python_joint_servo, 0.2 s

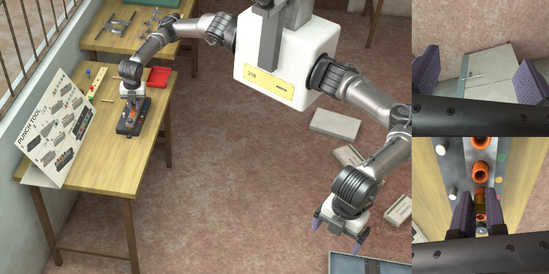R joints -36 58 24 124 60 -92 -22, 274 -491 86, 0 0 -100, -63 78 0, 16. L joints 123 53 -119 63 108 -98 6, 577 511 436, 0 0 -100, 0 100 0, 94. Torso joints 366. Base. Camera 1327 685 1428, -57 -44 -70, -62 78 2
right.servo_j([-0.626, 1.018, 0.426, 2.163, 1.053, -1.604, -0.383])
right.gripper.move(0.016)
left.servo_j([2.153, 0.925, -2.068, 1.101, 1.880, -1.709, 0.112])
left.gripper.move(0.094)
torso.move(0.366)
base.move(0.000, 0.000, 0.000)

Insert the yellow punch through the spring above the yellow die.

right.servo_j([-0.629, 1.017, 0.430, 2.165, 1.053, -1.604, -0.383])
right.gripper.move(0.031)
